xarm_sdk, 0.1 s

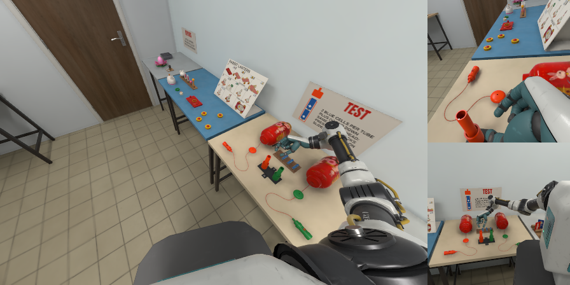R 435 -448 106, -15 71 -69, 97 23 1, 9, tips 15 29 124, 15 65 125, 6 42 72, -10 41 64, -22 40 56. Base. Camera 75 -23 691, 64 -14 -76, -21 -98 0
arm.set_servo_cartesian([435.5, -447.9, 106.1, 179.0, -46.3, 103.8])
arm.set_gripper_position(84)
arm.move_thumb(15.1, 29.1, 124.2)
arm.move_index(15.3, 64.8, 125.3)
arm.move_middle(6.4, 42.2, 72.0)
arm.move_ring(-10.1, 41.2, 63.8)
arm.move_little(-22.1, 40.0, 56.3)
base.move(0.0, 0.0, 0.0)

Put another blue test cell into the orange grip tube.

arm.set_servo_cartesian([442.2, -485.5, 79.8, 178.3, -30.6, 106.5])
arm.set_gripper_position(85)
arm.move_thumb(15.2, 28.8, 124.3)
arm.move_index(15.1, 64.6, 125.2)
arm.move_middle(6.7, 43.4, 73.8)
arm.move_ring(-10.1, 41.3, 64.9)
arm.move_little(-21.5, 39.9, 58.1)
